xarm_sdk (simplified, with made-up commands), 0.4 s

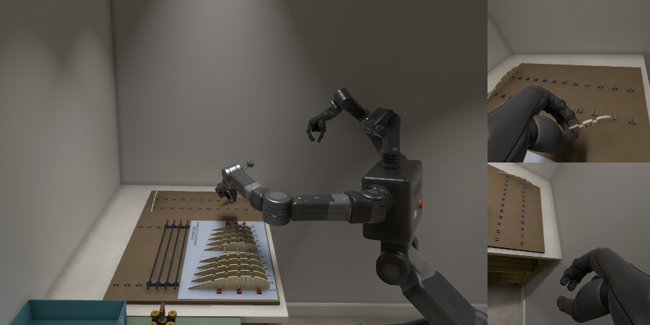R 431 -203 332, 0 0 -100, 100 0 0, 14, tips 15 32 125, 23 62 125, 7 61 125, -10 40 66, -22 40 59. L 648 152 107, -9 -42 -90, -93 35 -7, 0, tips 15 -40 124, 23 -54 125, 6 -54 125, -10 -43 56, -22 -42 51. Base. Camera -242 1615 820, 48 -82 -31, -86 -51 4
right.set_servo_cartesian([431.0, -203.3, 332.2, 180.0, 0.1, 90.1])
right.set_gripper_position(127)
right.move_thumb(14.7, 31.9, 124.6)
right.move_index(23.3, 61.6, 125.2)
right.move_middle(6.7, 60.9, 125.1)
right.move_ring(-9.8, 40.5, 65.7)
right.move_little(-21.5, 39.6, 59.1)
left.set_servo_cartesian([648.4, 152.0, 106.9, -175.8, -25.1, -112.3])
left.set_gripper_position(0)
left.move_thumb(14.8, -40.5, 124.1)
left.move_index(23.2, -54.3, 125.5)
left.move_middle(5.8, -54.4, 124.8)
left.move_ring(-9.7, -43.2, 55.6)
left.move_little(-21.9, -42.0, 50.8)
base.move(0.0, 0.0, 0.0)

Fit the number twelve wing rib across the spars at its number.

right.set_servo_cartesian([431.1, -203.3, 332.1, 180.0, 0.0, 90.1])
right.set_gripper_position(129)
right.move_thumb(14.7, 31.9, 123.9)
right.move_index(23.5, 62.0, 125.4)
right.move_middle(6.7, 61.4, 125.1)
right.move_ring(-9.9, 40.9, 65.1)
right.move_little(-21.3, 39.5, 58.9)
left.set_servo_cartesian([613.6, 214.6, 84.6, -175.2, -25.4, -141.3])
left.move_thumb(17.2, -59.2, 116.6)
left.move_index(21.2, -44.6, 121.7)
left.move_middle(5.4, -46.6, 121.1)
left.move_ring(-9.8, -43.4, 55.5)
left.move_little(-21.6, -42.0, 50.7)
base.move(0.0, 0.1, 0.0)
